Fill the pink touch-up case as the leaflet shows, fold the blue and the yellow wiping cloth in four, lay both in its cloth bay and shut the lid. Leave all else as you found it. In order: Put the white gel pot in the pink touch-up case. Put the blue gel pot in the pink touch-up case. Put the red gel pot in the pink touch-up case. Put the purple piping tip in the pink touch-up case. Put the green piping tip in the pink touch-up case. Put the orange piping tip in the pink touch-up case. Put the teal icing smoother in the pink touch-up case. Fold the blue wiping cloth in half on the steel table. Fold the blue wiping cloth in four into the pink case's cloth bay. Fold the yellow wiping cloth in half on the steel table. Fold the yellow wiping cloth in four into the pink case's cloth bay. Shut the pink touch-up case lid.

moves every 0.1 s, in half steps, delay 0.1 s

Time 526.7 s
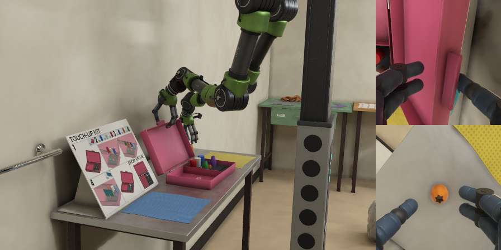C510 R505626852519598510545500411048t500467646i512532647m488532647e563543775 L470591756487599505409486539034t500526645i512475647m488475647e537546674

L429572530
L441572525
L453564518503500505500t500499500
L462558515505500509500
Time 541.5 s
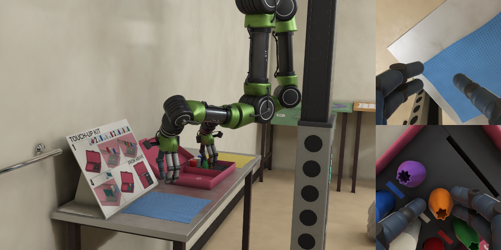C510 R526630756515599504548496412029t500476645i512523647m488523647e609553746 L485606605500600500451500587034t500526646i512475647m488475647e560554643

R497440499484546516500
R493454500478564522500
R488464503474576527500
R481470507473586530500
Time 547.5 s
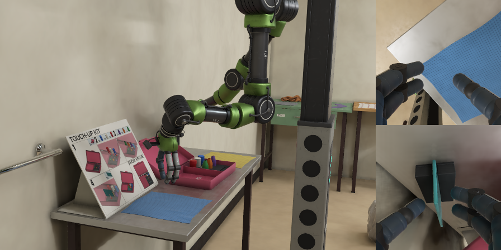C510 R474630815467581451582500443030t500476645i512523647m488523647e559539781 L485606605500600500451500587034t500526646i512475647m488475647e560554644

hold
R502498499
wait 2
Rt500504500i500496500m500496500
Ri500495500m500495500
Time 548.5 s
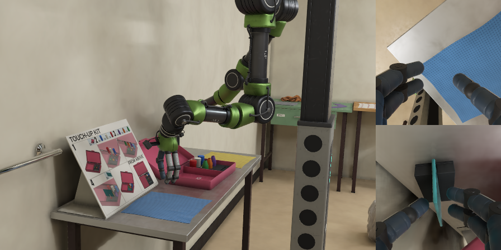C510 R474630815467581451582500443018t500482645i512517647m488517647e559539781 L485606605500600500451500587034t500526646i512475647m488475647e560554644

Rt500505500i500495500m500495500
Rt500505500i500495500m500495500
Rt500505500i500495500m500495500
Rt500505500i500495500m500494500
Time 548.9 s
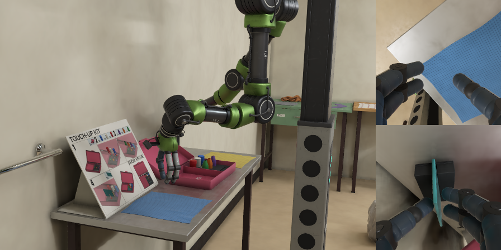C510 R474630815467581451582500443006t500487645i512511647m488511647e559539781 L485606605500600500451500587034t500526646i512475647m488475647e560554644

Rt500505500i500495500m500494500
Rt500501500i500497500m500497500
Rt500505498i500496498m500496498
Rt500509495i500493496m500493496
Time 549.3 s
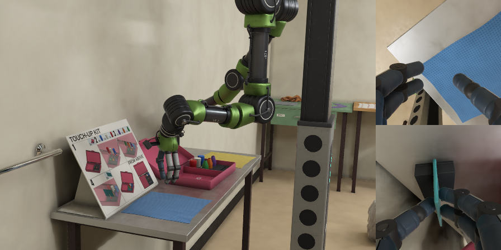C510 R474630815467581451582500443001t500490646i512508647m488508648e559539781 L485606605500600500451500587034t500526646i512475647m488475647e560554644

Rt500513493i500491495m500491495
hold
R504492502i500491496m500490496
R514472515t500511495
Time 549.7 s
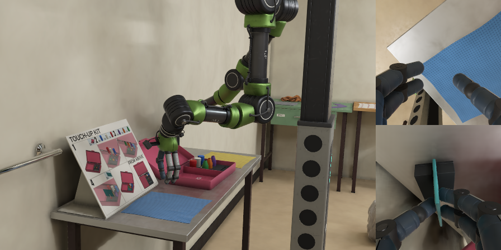C510 R474630815467581451582500443000t500492644i512508646m488508646e559539781 L485606605500600500451500587034t500526646i512475647m488475647e560554644

R527452531
R542434545500498500500
R556424548500496500500
R576412535500490500500
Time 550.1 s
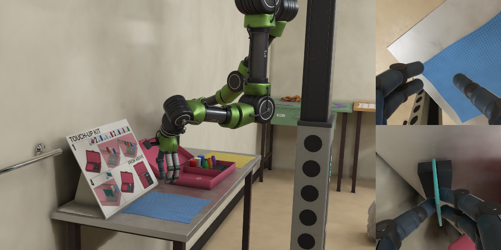C510 R477623820467581451583500444000t500492644i512508646m488507647e565542779 L485606605500600500451500587034t500526646i512475647m488475647e560554644

R590404515500484500500
R592398483500478500500
R586398452499474498500
R563410414499474498500
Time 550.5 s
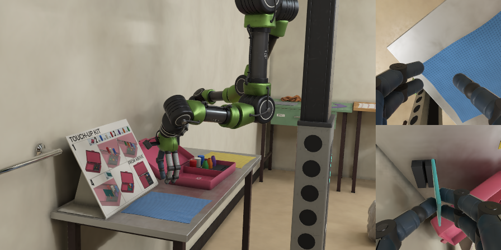C510 R490609822470581450587501450000t500492644i512508646m488507647e575547773 L485606605500600500451500587034t500526646i512475647m488475647e560554644

R543426391500478500500
R524452407
R511474440
hold
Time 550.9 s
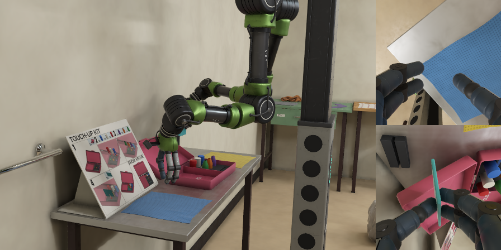C510 R497598808476582448591501459000t500492644i512508646m488507647e581551763 L485606605500600500451500587034t500526646i512475647m488475647e560554644

hold
hold
hold
hold
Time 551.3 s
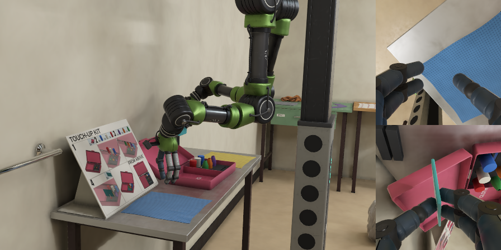C510 R497598806477581447592500460000t500492644i512508646m488507647e581551762 L485606605500600500451500587034t500526646i512475647m488475647e560554643

B497506500
Rm500489495 B491516500
B484528501
B478538501
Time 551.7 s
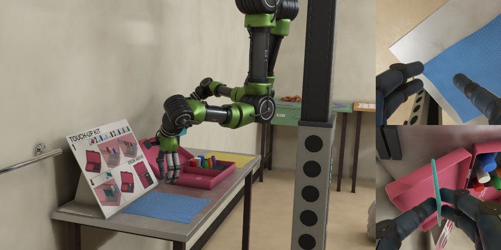C510 R498598803477581446592500460000t500492644i512508646m488507647e583551755 L485606602500600499451500587034t500526646i512475647m488475647e561554637

B473547501
B469554501
B468557501
B468557501
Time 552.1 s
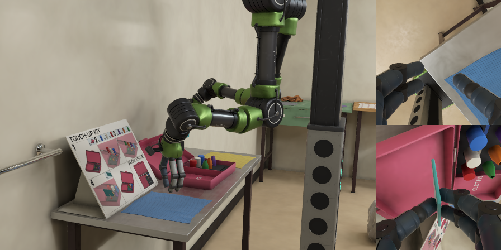C510 R502597778477581447592501461000t500492644i512508646m488507647e587551731 L490606576500600500451500587034t500526646i512475647m488475647e566554612

B469554501
B471549501
B476542501
B481533501
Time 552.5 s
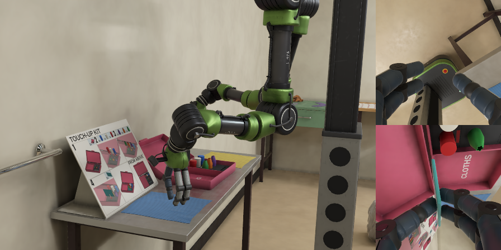C510 R505597752477581447592501461000t500492644i512508646m488507647e590551708 L494607551500600500451500587034t500526646i512475647m488475647e570554588

B487522501
R501502506 B494511500
hold
hold
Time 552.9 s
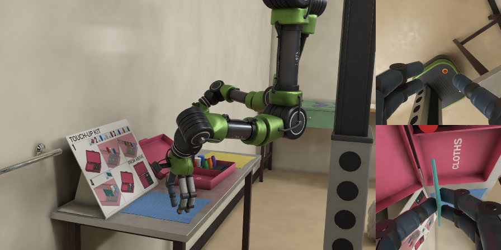C510 R507597743477581447592501461000t500492644i512508646m488507647e591551701 L496606541500600501450499587034t500526646i512475647m488475647e571554582

hold
hold
hold
R541508504
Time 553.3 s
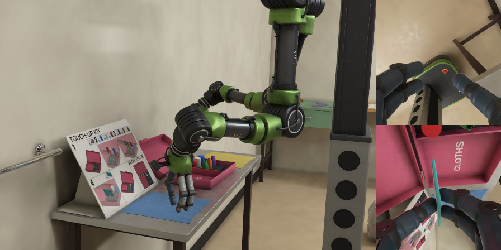C510 R506598745477581446592500461000t500492644i512508646m488507647e591551701 L495606543500600500450500587034t500526646i512475647m488475647e571554582

R580524519
R613540532
R629546539
R631546540
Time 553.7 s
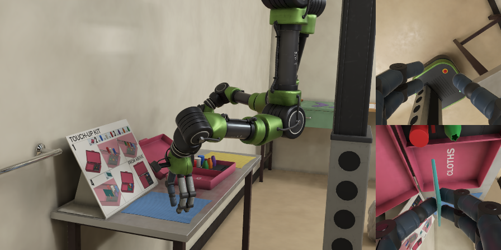C510 R518601747477581447592501461000t500492644i512508646m488507647e596552698 L496606542500600500450500587034t500526646i512475647m488475647e571554582

R631548535
R616556530499500498500
R599566524
R567578517
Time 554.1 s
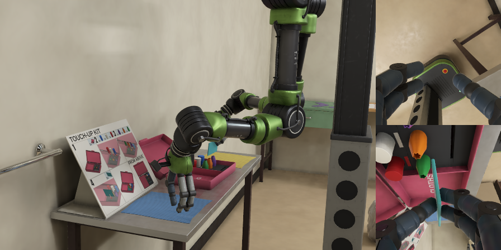C510 R537609753476581446592501461000t500492644i512508646m488507647e600553698 L496606542500600500450500587034t500526646i512475647m488475647e571554582

R540580509
R518562503
hold
L502500499
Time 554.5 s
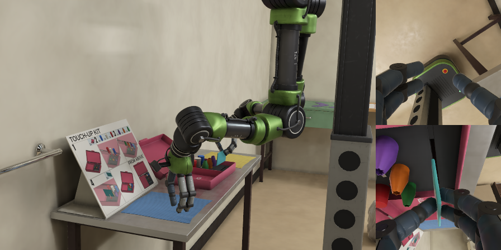C510 R543621755477581446592500461000t500492644i512508646m488507647e600553700 L496606542500600500450500587034t500526646i512475647m488475647e571554582

hold
hold
hold
hold
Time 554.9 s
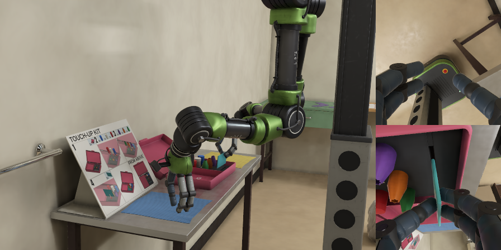C510 R543622755477581446592500461000t500492644i512508646m488507647e600553700 L496606542500600500450500587034t500526646i512475647m488475647e571554582

R499502503498498497500
R498504504496494493500
R498508504493494492500t500510496m500488494
R498512504493494492500
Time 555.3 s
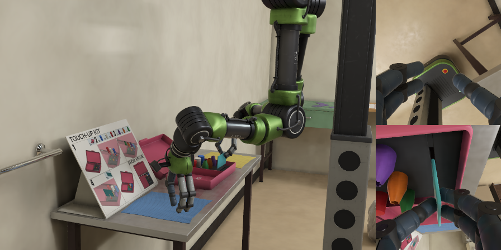C510 R543622755480581444593497463000t500491645i512508646m488507646e599552702 L496606542500600500450500587034t500526646i512475647m488475647e571554582

R499514503494494494500
R499514503496494493500
R501514502
R500514500
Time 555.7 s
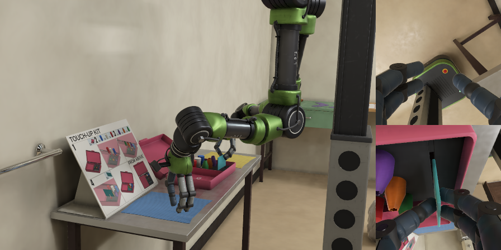C510 R543625756485580442594493466000t500491645i512507646m488507646e597551706 L496606542500600500450500587034t500526646i512475647m488475647e571554582

R502514499
R502514499
R502514499
R502498499
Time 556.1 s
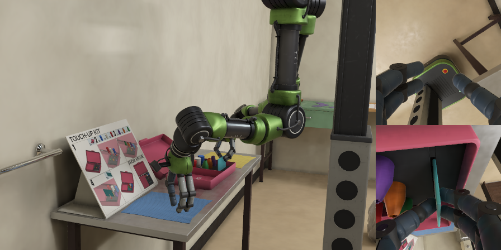C510 R542626756485580441594492466000t500491645i512507646m488507646e596551707 L496606542500600500450500587034t500526646i512475647m488475647e571554582

hold
hold
hold
hold
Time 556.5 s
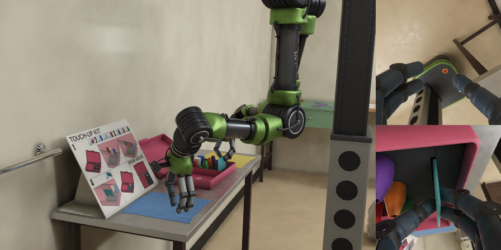C510 R542626756486580442594492466000t500491645i512507646m488507646e597551707 L496606542500600500450500587034t500526646i512475647m488475647e571554582

hold
hold
R502496499
R502494499
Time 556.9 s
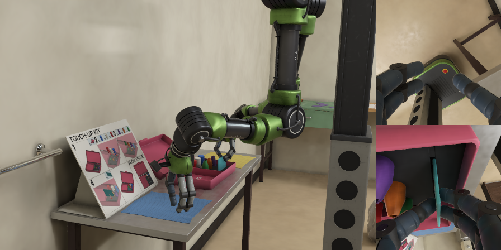C510 R543626756486580442594492466000t500491645i512507646m488507646e597551707 L496606542500600500450500587034t500526646i512475647m488475647e571554582

R502494499502500503500
R502496496501498506500
R502500496502498508500
R502506496
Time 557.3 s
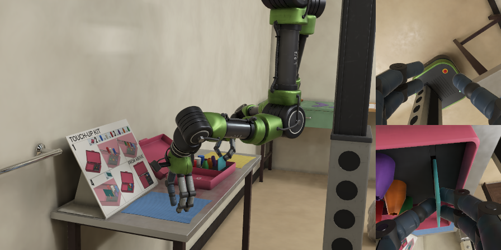C510 R543626756484580442594494466000t500491645i512508646m488507646e597551706 L496606542500600500450500587034t500526646i512475647m488475647e571554582

R503512498t500511495m500490495
R503514498
R502514499
R502514499
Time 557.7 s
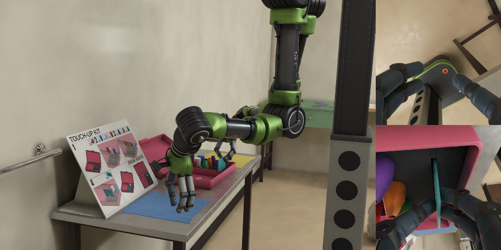C510 R543628755483580442594496467000t500491645i512508646m488507646e597551707 L496606542500600500450500587034t500526646i512475647m488475647e571554582

R502516499
R502516499
R502514499
R502498499
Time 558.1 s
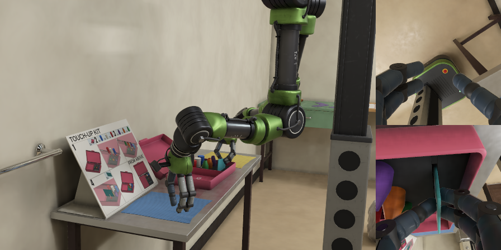C510 R543629756483580442594496467000t500492644i512508646m488507645e597550708 L496606542500600500450500587034t500526646i512475647m488475647e571554582

hold
hold
hold
hold
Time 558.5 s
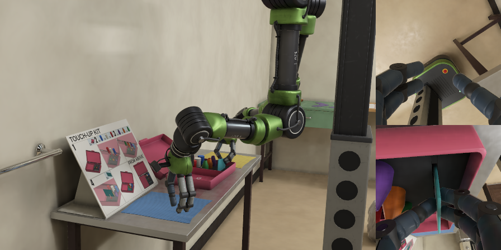C510 R543629756483580442594496467000t500492644i512508646m488507645e597551707 L495606542500600500450500587034t500526646i512475647m488475647e571554582

Ri500489496m500490497
hold
R503498501
R503496505
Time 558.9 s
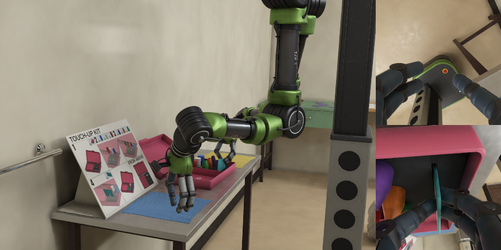C510 R543629756483580442594496467000t500491645i512508647m488507646e597551707 L496606542500600500450500587034t500526646i512475647m488475647e571554582

R504496507502500499500
R505498509503500498500
R504500502507500496500
R502500499513500495500
